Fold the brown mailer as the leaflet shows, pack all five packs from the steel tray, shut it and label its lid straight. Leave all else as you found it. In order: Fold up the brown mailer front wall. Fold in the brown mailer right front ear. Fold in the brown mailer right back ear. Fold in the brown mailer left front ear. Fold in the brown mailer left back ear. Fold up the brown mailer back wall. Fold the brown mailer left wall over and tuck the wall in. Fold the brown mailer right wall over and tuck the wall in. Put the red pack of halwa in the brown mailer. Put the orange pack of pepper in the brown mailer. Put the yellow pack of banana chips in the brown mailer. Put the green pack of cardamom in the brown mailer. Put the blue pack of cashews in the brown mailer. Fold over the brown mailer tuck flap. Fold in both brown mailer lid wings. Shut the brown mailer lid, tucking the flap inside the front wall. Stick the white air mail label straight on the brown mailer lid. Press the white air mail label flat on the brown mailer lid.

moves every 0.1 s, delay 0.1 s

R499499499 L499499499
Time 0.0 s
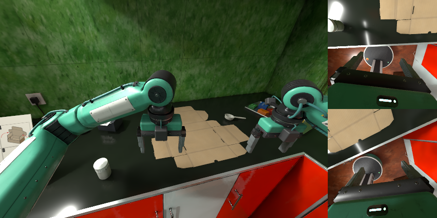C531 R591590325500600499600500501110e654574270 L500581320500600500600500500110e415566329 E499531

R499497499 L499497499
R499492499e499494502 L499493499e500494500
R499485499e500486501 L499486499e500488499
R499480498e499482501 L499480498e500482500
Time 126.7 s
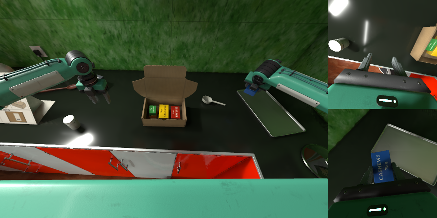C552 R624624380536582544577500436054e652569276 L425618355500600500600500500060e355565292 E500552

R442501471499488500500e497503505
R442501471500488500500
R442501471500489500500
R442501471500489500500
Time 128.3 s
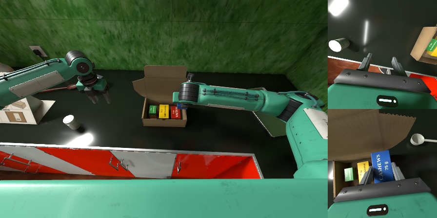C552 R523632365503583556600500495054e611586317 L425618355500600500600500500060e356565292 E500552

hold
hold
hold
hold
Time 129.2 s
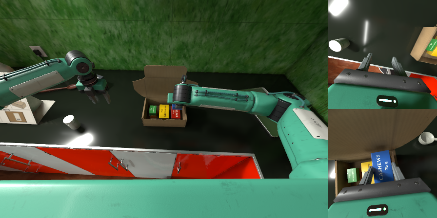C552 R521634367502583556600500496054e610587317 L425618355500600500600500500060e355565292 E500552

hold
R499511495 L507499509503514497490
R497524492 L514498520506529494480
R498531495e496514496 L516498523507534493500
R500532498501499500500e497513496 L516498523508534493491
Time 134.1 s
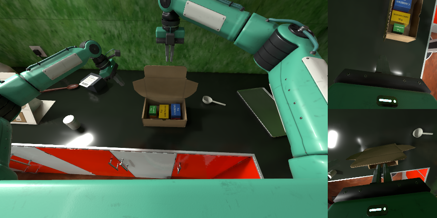C552 R508580384500600493600500496008e582541332 L446616386542591499497500400000e371572308 E500552

hold
R501500498
R502509499
R504519500
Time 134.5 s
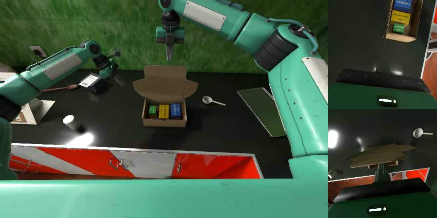C552 R508581384500600493600500496000e582542332 L446616386542591499497500400000e371572308 E500552

R503519500
R502513498
R501507486
R501508474e512504498
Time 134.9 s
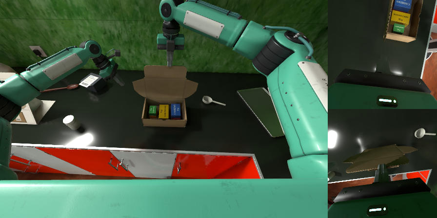C552 R509587384500600493600500496000e584545332 L446616386542591499497500400000e371572308 E500552

R500511470
R500514470
R500519471
R501524473
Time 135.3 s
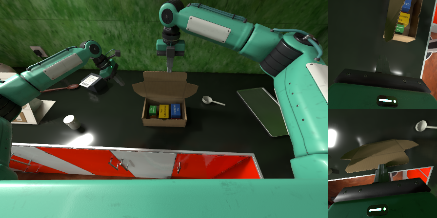C552 R508589372500600494600500496000e591547331 L446616387542591499497500400000e371573309 E500552

R501529478
R501530482
R501530484502500500500e508513498
R501531487504500500500e506512498 Le502500502
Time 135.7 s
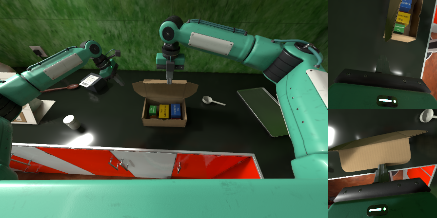C552 R508600362500600494600500496000e595552329 L446617387542591499497500400000e371572308 E500552

R501531496505500500500e504513500
R502531505504500500500
R502527514
R502521519501500499500
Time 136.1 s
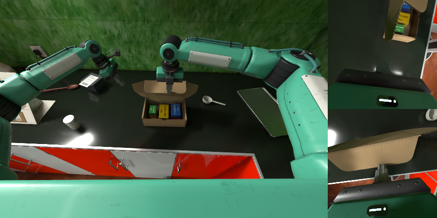C552 R508613362500600499600500496000e595558330 L446616387542591499497500400000e371572309 E500552

R502512513
R502504501
R507496480 L503499498
R514490461501498501500 L504499498
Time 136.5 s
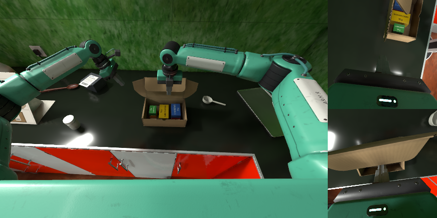C552 R509617365501600500600499496000e596559329 L446616386542591499497500400000e371572308 E500552

R525489461502489504500 L506498498
R536491471504479507500e550499477 L506498499
R544493485505469509500e557502469 L506499499
R548494496506463511500e558506462 L505499499
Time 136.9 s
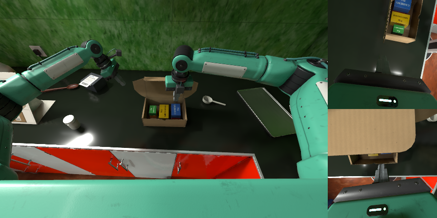C552 R521613351493600504598506519000e617559319 L448616387542591499497500400000e372572309 E500552

R550496502507460512500e556508457 L505499499
R550498505508459512500e550510455 L505500499
R545499515509459510500 L504499500
R539502526510461509500 L504499499
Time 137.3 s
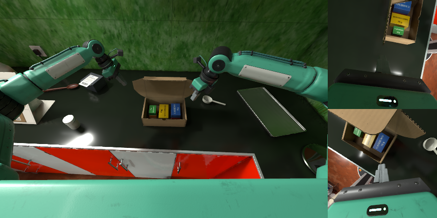C552 R542612353472596505567516572000e638562300 L450616387542591499497500400000e372572310 E500552

R528507538510466507500 L504500499
R519509545511471504500 L504500500
R514510548511474503500 L504500500
R512509546511476503500e481506520 L503499499
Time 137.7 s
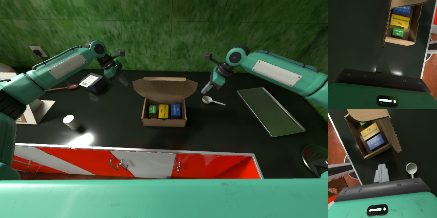C552 R554616370461592502522508597000e637568300 L452616387542591499497500400000e374573311 E500552

R507506528507485502500e486504514 L502498498
R502501509503494500500e492502508
hold
hold
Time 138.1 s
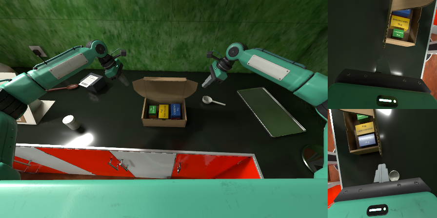C552 R557618381458591501503500600000e634568303 L453616386542591499497500400000e374573311 E500552

hold
L500500500
R499499500
R498499499
